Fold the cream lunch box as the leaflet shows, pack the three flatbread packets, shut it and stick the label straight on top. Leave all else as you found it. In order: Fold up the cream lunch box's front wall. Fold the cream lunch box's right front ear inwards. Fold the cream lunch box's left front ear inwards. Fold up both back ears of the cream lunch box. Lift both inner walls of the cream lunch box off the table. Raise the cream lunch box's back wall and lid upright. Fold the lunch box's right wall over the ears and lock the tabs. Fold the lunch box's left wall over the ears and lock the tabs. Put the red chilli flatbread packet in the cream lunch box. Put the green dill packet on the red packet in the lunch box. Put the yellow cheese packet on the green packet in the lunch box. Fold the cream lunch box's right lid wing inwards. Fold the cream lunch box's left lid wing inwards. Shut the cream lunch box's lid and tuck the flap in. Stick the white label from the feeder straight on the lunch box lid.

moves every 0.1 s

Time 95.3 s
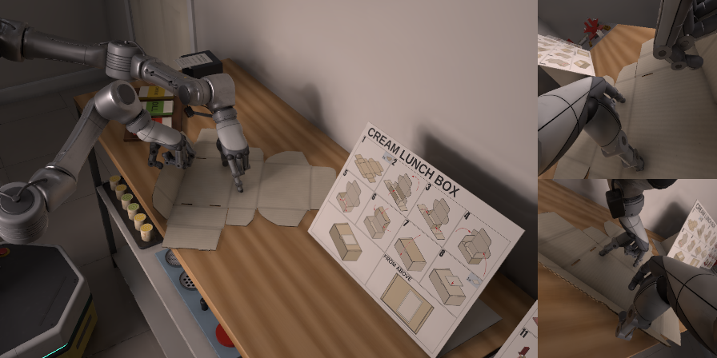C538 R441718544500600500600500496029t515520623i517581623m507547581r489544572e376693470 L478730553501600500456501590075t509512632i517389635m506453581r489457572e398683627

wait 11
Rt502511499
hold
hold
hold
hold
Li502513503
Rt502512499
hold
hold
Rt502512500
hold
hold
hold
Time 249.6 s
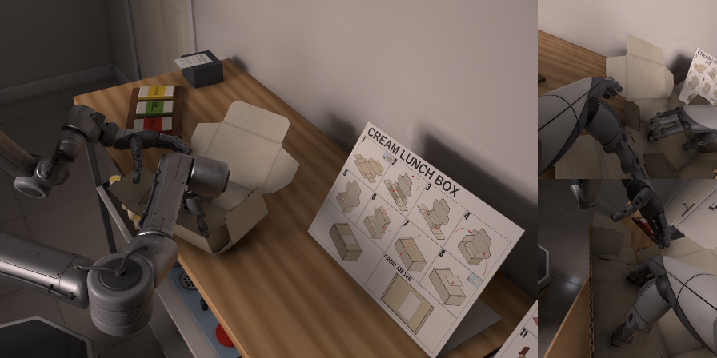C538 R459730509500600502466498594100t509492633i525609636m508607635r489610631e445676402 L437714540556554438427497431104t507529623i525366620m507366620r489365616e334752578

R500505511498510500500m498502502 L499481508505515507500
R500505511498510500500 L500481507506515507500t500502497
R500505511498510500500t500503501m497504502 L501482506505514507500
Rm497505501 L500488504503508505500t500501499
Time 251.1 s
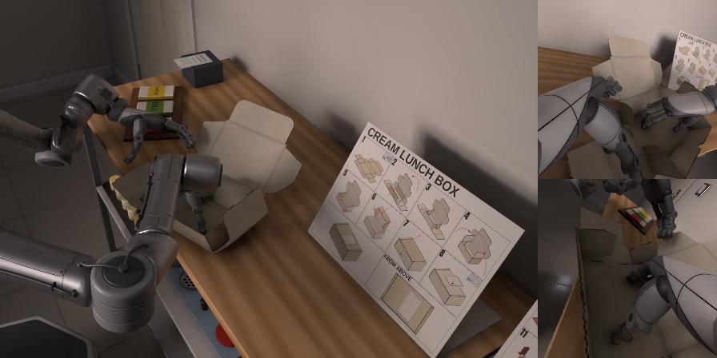C538 R460730513500600502479498598099t509494634i525609636m506609635r489610631e445677404 L436707543536564433415493448104t506533619i525365619m507365620r489364615e344738595

R498498500t501504500i500497500m500498500r500496500e502494504
R497485499t501507500i500493500m501493500r500493500e502487501
R497472497499502500500t502509500i500491500m501488500r500490500e501483497
R496465493500505500500t502510500i500490500m501489500r500490500e499481491
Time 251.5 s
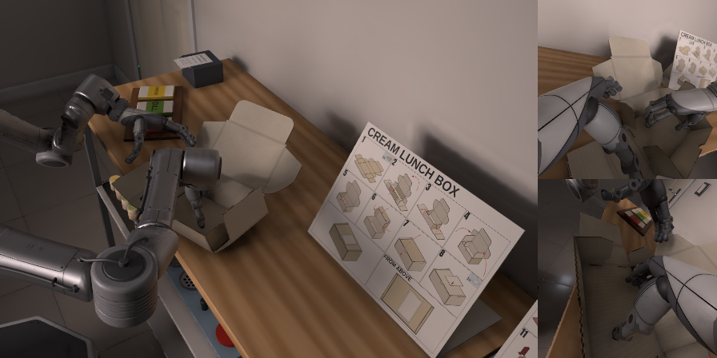C538 R460724513500600501480499598086t510501634i525602636m506603635r489603631e446672403 L437707543536564433415493448104t506533619i525365619m507365620r489364615e344738596

R496466490501510500500t502510500i500490500m500490500r500489500
R496470487502515500500t502511500i500490500m500490500r500489500
R497475485503517500500t502511500i500490500m500489500r500489500
R497479483503518500500t502511500i500489500m500489500r500489500
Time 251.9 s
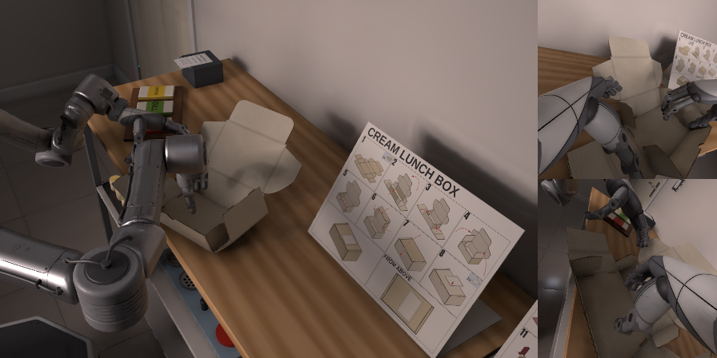C538 R458712507501600504499496600060t513514634i525590636m506590635r489589631e443666394 L436707543536564433415493448104t506533619i525365619m507365620r489364615e344738595

R496486482503518500500t502510500i500489500m500489500r500489500
R495492481502519500500t501509501i500489500m500489500r500489500
R495498479502519500500t500501500i500497499m500499500r500495500
R496501479502518499500t501513498i500491498m500496499r500496500
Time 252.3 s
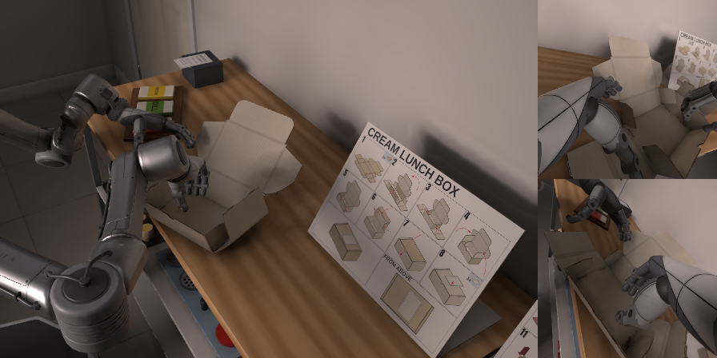C538 R457708499502600507527493596038t514524634i525577636m506578635r489577631e438665384 L436707543536564433415493448104t506533619i525365619m507365620r489364615e344738595

R495502478502518499500t500499500i500497500m500498500
R495502479502518499500t500502500m500495500
R495503480502517499500t500504499i500498500m500498500r500496500
R496505483502516499500t500500501i500499500r500499500
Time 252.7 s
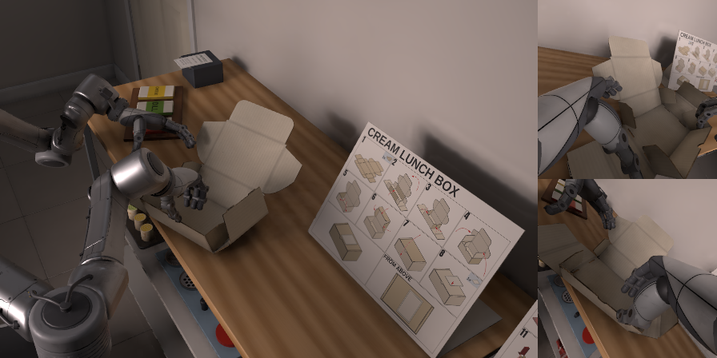C538 R456709490506599509551489585031t515527634i525574635m506575635r489574631e433668375 L436707543536564433415493448104t506533619i525365619m507365620r489364615e344738595

R498510489501512500500t500502500i500496500m500497500r500496500
R501516497500506500500t500502501i500497500m500496500r500496500e499511499
R503520503i500497500m500496500
R503521505t500502500m501500500
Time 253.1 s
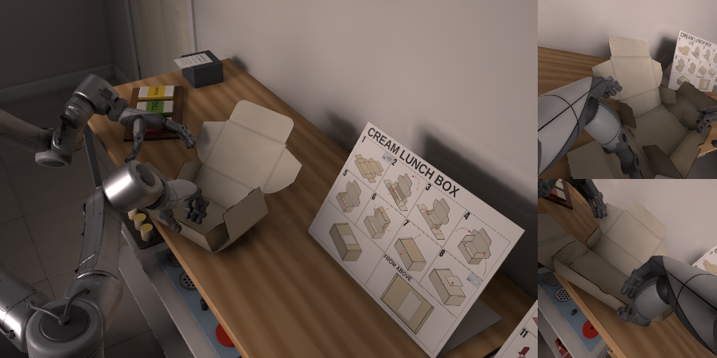C538 R456715488507599510560488579024t515531634i525570635m506572635r489570631e432673374 L436707543536564433415493448104t506533619i525365619m507365620r489364615e344738595

R502516504t501514496i499492498m500496499
R500508502t500501500i500499500m500499500
Rt500502500i500499500
Rt500507498i500497499m500498499
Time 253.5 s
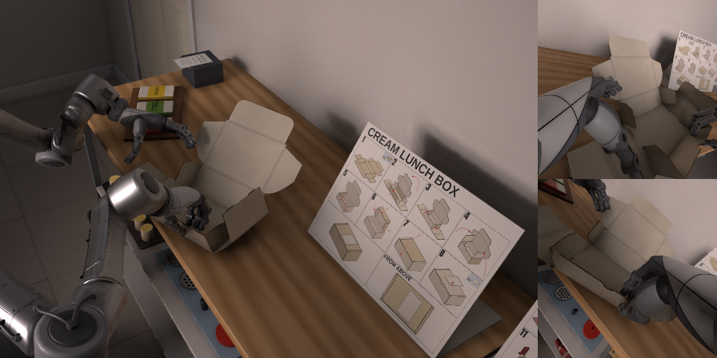C538 R457719489507599509560488579017t516536634i524567635m506570635r489569631e432676375 L436707543536564433415493448104t506533619i525365619m507365620r489364615e344738595

Rt500499501i501499501m500498501r500497500
Rt500501501i501498501m500496501r500495500
Ri500499501m500497501r500495500
Rt500502501i500495500m500495500r500495500
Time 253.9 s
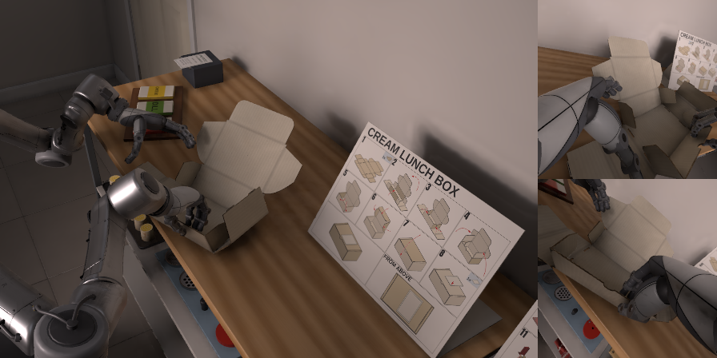C538 R457719489507599510560488579012t516537634i525564636m506566636r489565631e432677375 L436707543536564433415493448104t506533619i525365619m507365620r489364615e344738595

Rt501504500i500494500m500494500r500495500
Rt501505500i500495500m500495500r500495500
Rt501505500i500494500m500494500r500495500
Rt500501500m500494500r500495500
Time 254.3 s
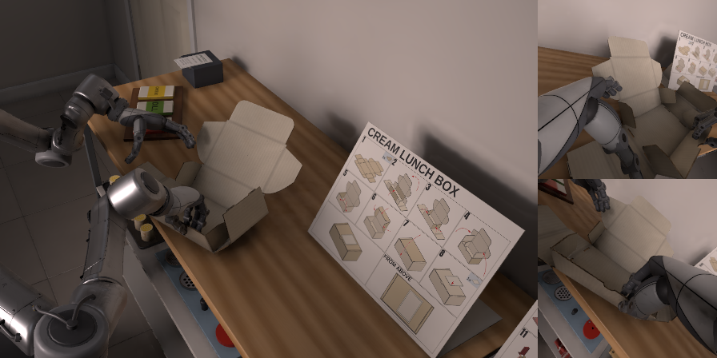C538 R457719489507599510560488579002t517541635i525559636m506560636r489559631e432676375 L436707543536564433415493448104t506533619i525365619m507365620r489364615e344738595

Rt500501499i500498499m500497499
Rt502514495i498492497m500498498r500495500
Rt503528488i497487494m500496497
Rt505535483i496483492m499493496r500495497
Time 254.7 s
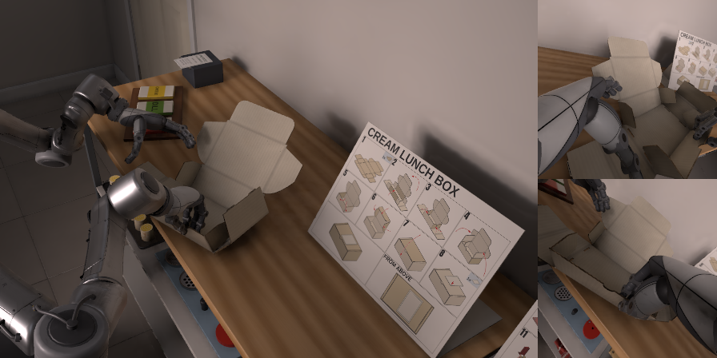C538 R457719489507599510560488579000t517542634i525557636m507557635r489556632e432676375 L436707543536564433415493448104t506533619i525365619m507365620r489364615e344738595

Rt504534483r500492496
Rt504533484i496482491
Rt504533484r500494497
Rt504533484
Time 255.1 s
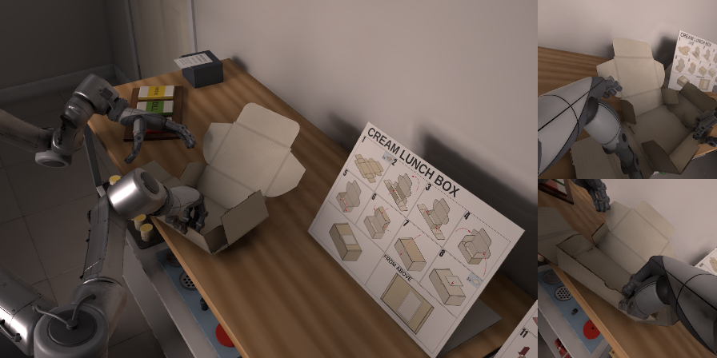C538 R457719489507599510560488579000t517543634i524557635m506557634r489554631e432676375 L436707543536564433415493448104t506533619i525365619m507365620r489364615e344738595

Rt504533484
Rt503532484 Le496491514
Rt503532484 Le493477531
Rt503532484 Le492468539
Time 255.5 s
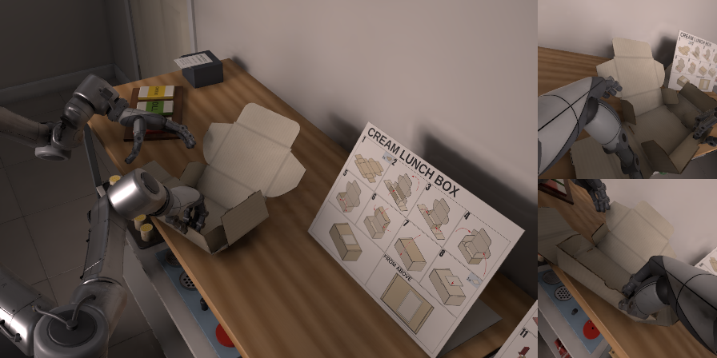C538 R457719489507599510560488579000t517543634i524557635m506557634r488555631e432676375 L437707543536565433415493448104t506533619i525365619m507365620r489364615e343734601

Rt503532484 Le492464539
Rt503532484 Le493461536
Rt503532484 Le494460533
Rt503532484m500494497 Le495460530
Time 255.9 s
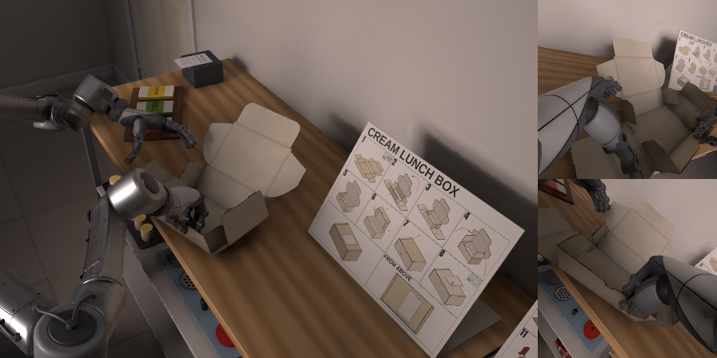C538 R457719489507599510560488579000t517543634i524557635m506557634r488555631e432676375 L436707543536565433415493447104t506533619i525365619m507365620r489364615e340718616

Rt503532484 Le498471519
Rt502532484
Rt502532484
Rt502532484
Rt502532484
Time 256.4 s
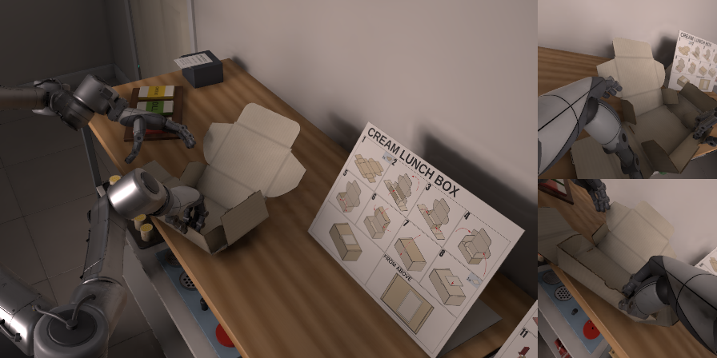C538 R457719489507599510560488579000t517543634i524557635m506557634r488555631e432676375 L436707543536564433415493448104t506533619i525365619m507365620r489364615e340710621

Rt502532484
R496499506500504500500t502532485m500495498
R493499512500509500500t502532485
R492499515500512500500t502532484
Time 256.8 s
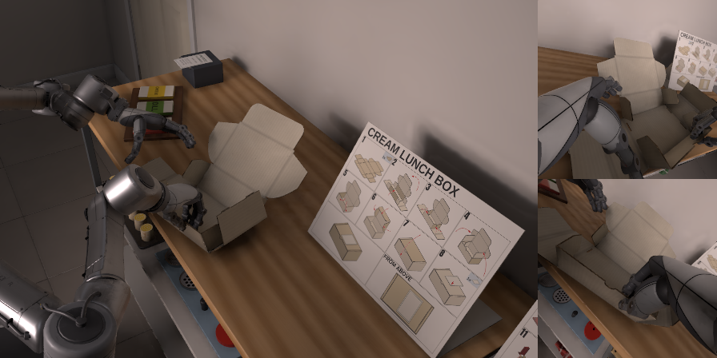C538 R456719492508599509566488574000t517543634i524557636m506557635r488555631e434679379 L436707543536564433415493448104t506533619i525365619m507365620r489364615e340711621

R492499516500512500500t502532484 L500499501t500498501i500501501m500502501r500501501
R492499516500511499500t501532484 L507498503500500501500t500497505i500505504m500505504r500504504
R492499517499511499500t501532484 L516496507501500502500t501491507i500508507m500508507r500508507
R493500517499512500500t501532485 L522495509501500503500t501489507i500510508m500510508r500510508
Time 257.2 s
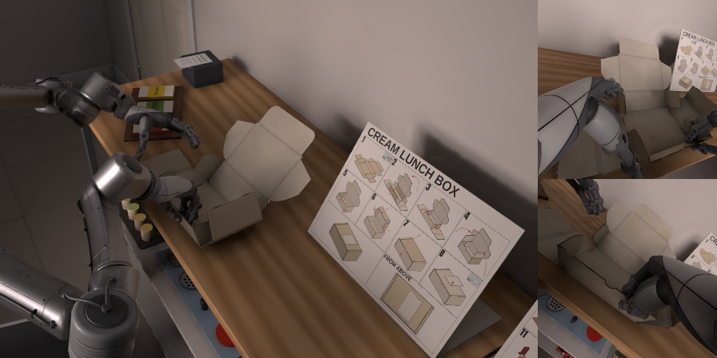C538 R453719499510599508578488562000t517544634i524557636m506557635r488555631e439685390 L441706545535566433415492448104t507527624i525371624m507371625r489370620e342709622

R494500517500512500500t501531485 L523495509502500503500t500492505i500501500m500501500r500506505
R495499517500511500500t501531485 L522495509502500502500t499489505i499506501m500503499r500505503
R495499517500511500500t501531485 L521494509502500502500t499506497i500503502m500503502r500502501
R496500518499512500500t501531485 L522494509501499503500t500504497i500502502m500503503r500503502e517485499
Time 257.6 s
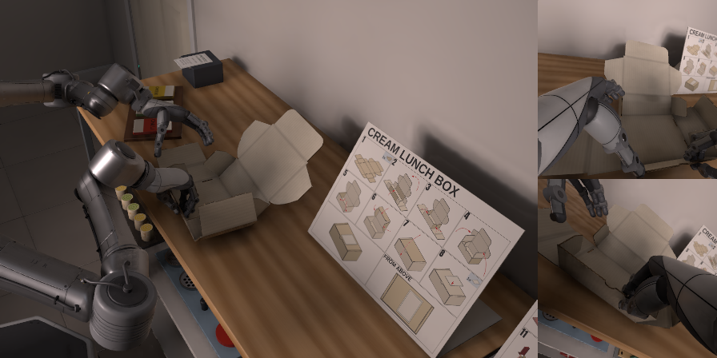C538 R451719506510599506587488548000t517543634i524557636m506557635r488555631e443689404 L451705549531568434415489448104t507521628i525377627m507376627r489376624e349703621

R497500517499511500500t501531485 L522495508502499503500t500503497i500500502m500502503
R499501512499507500500t501531485 L522495509502500502500t500499500i500502502m500502502
R502502505499503502500t500531485 L522495509502500502500i500501500m500501500
R506502501498500504500t500531485e502494502 L522495508502499503500t500484505i500509503m500506502
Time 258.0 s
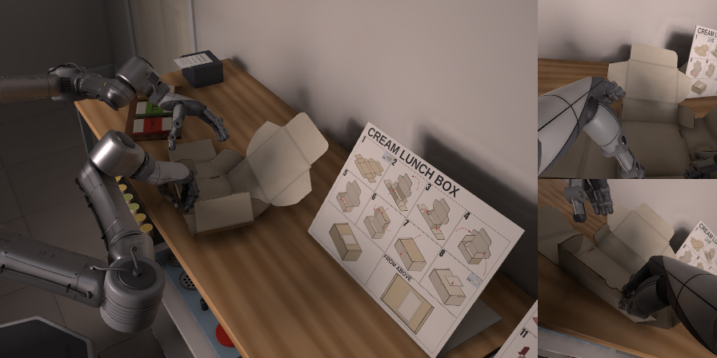C538 R451719511509600504591490540000t517543634i524557636m506557635r488555631e445690413 L460703553529571436416486447104t507521628i525378629m507378629r489377626e356698621

R508501502498500507500t500531485 L522496508502499503500t500501499i500501501m500501501r500501501
R510502502497500508500t500531485 L519498506501500502500t500500499i500501502m500502502r500503502
R510502503497500508500t500531485 L514502503501500502500t499502499i500496499m500499500
R506502502498500505500t500531485 L507508499t500487504i500504501m500503501
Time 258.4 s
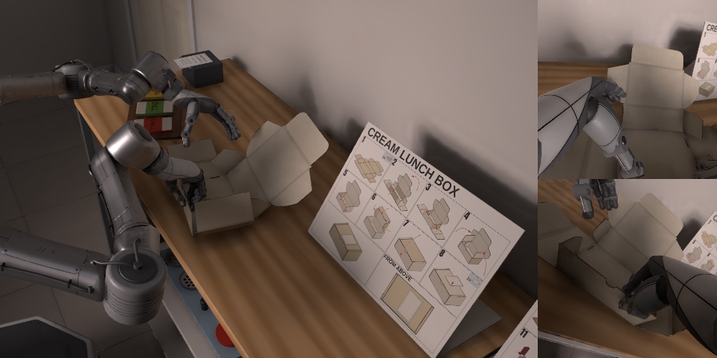C538 R455719512498600500592501540000t517544634i524557636m506557635r488555631e446686415 L468704555526573437417484447104t508517628i525379630m506380631r489380628e362694619

Rt500531485 L501512495t500499501i500502501m500501501
Rt500531485 L499509495t499497501i500504502m500502501
Rt500531485 L499503498t499506498i500498499m500499500
Rt499531485 Li500499500
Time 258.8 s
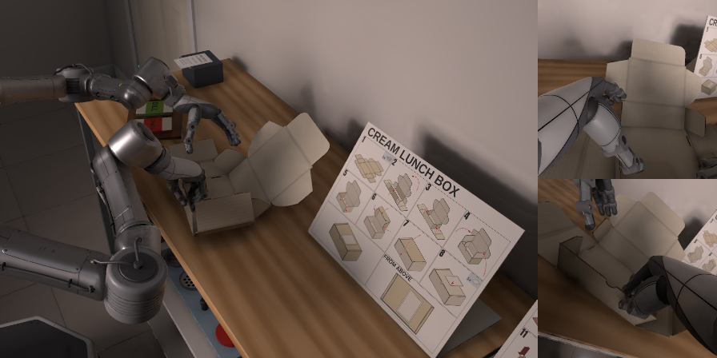C538 R455719512498600500592502540000t517544634i524557636m506557635r488555631e446686415 L468707554526573437417484447104t508514630i525382631m506381632r489380628e362697617

Rt499531485 Lm500499500
Rt499531485 Lt500501500
Rt499531485
Rt499531485 L499499499
Rt499531485
Rt499531485m500496498
Rt499531485
Rt499531485
Rt498531485
Rt498531485 L500501499
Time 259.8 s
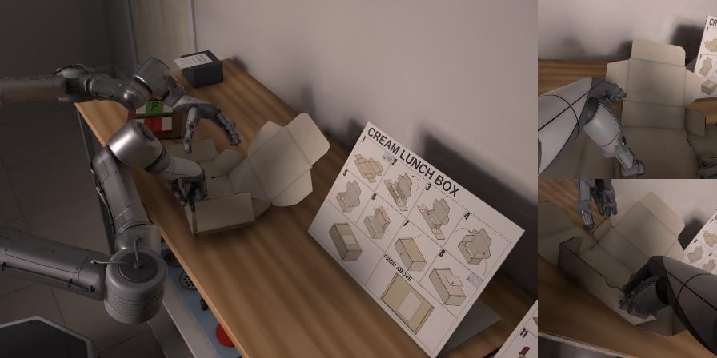C538 R455719512498600500592502540000t517544634i524557636m506557635r488555631e446686415 L468707554526573437417484447104t508516629i525381631m506380632r489380628e362697618

Rt498531485 L501507500500502500500
Rt498531485 L501512500500503500500
Rt498531485 L500512500
Rt498531485 L499509499500501500500
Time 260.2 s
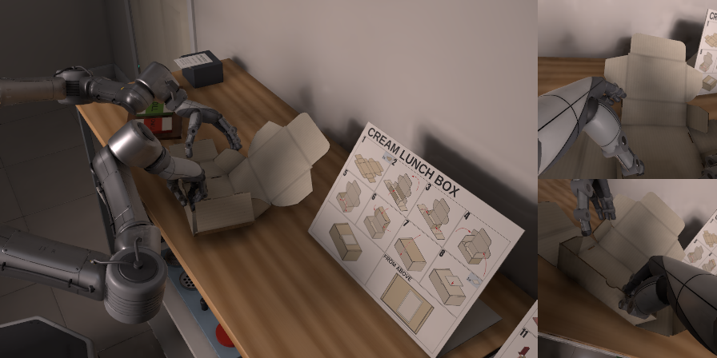C538 R455719512498600500592502540000t517544634i524557636m506557635r488555631e446686415 L468711554524573436415484449104t508516629i525381631m506380632r489380628e361699617

Rt498531485 L498508499500501500500
Rt498531485 L495505498
Rt498531485 L491501497
Rt498531485 L488498496
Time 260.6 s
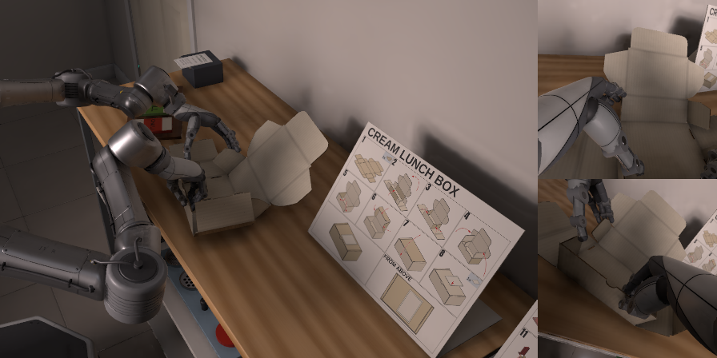C538 R455719512498600500592502540000t517544634i524557636m506557635r488555631e446686415 L466713553524573436415484450104t508516629i526379631m506380632r489380628e359700617

Rt497531485 L487497495500500500500i499503501e495498504
Rt497531485 L487498495i498503501
Rt497531485 L487500495500500500500i498504501
Rt497531485 L486501495
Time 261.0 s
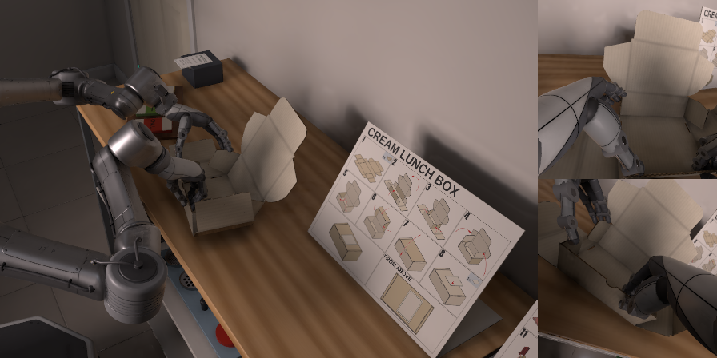C538 R455719512498600500592502540000t517544634i524557636m506557635r488555631e446686415 L461712552525573437415485450104t508516629i526380631m506380632r489380628e357700619

Rt497531485 L486502494501500499500
Rt497531485 L487504494501501498500i497503501
Rt497531485 L487505495501501498500i497503501m500501500
Rt497531485 L489505496501500499500
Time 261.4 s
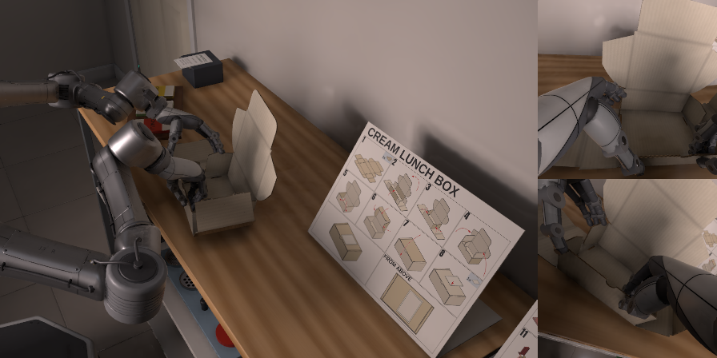C538 R455719512498600500592502540000t517544634i524557636m506557635r488555631e446686415 L456713550527574438414489450104t508516629i526381631m506380632r489380628e353703620

Rt497531485 Li497503501
Rt496530485
Rt496530485
Rt496530485
Rt496530485 L499503499501500499500i496502501m501502500
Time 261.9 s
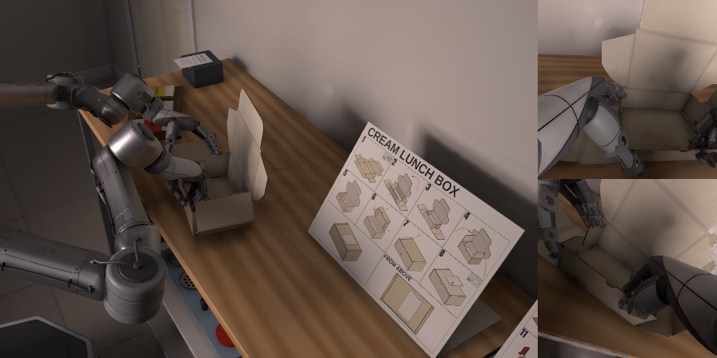C538 R455719512498600500592502540000t517544634i524557636m506557635r488555631e446686415 L455714549528574439414490450104t508516629i526382631m506380631r489380628e352704620

Rt496530485 L499505498503500496500
Rt496530485 L498507498504500494500
Rt496530486r500494497 L499508498504500493500i496501500
Rt496530486m500496499 L499508498503500494500t500498501i499502501m501503502r500502501
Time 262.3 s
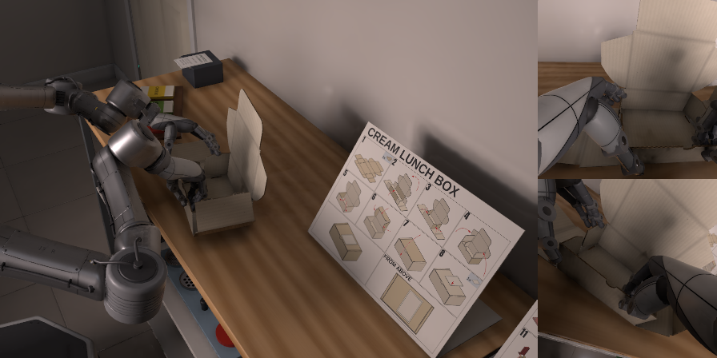C538 R455719512498600500592502540000t517544634i524557636m506557635r488555631e446686415 L454715549535574443414501449104t508516629i525382632m506381631r489380628e350708618

Rt496530486 L500507499502500496500t500495501i499503501m501500500
Rt495530486r501494497 L501505499501500498500t500485504i499509503m500503501r500505503
Rt495530485 L502504500501500499500t500472504i498517504m500508501
Rt495530485 L502503500501500499500t500473503i498516504m500509501r500504502
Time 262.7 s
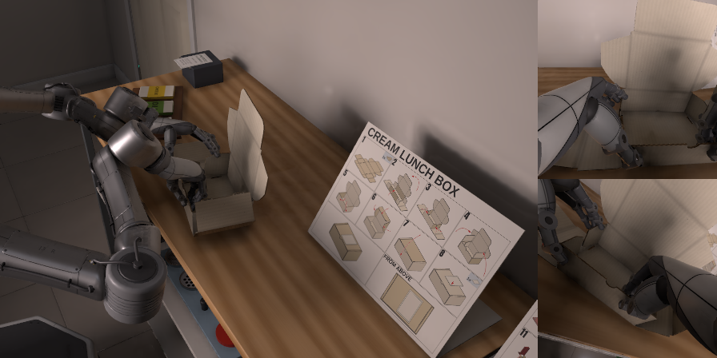C538 R455719512498600500592502540000t517544634i524557636m507557635r489555631e446686415 L455717549539574445414508449103t510505633i526389634m506382632r489385630e348712617

Rt495530485 L502502501t500465500i498519503m501512501
Rt495529486i496478490r500496498 L502500501500500499500t499476499
Rt495529486i496477489r500497499 Lt499477500i499516502m500517503r500502500
Rt495529486r500499500 Lt496523499i501490499m500502503r500509500
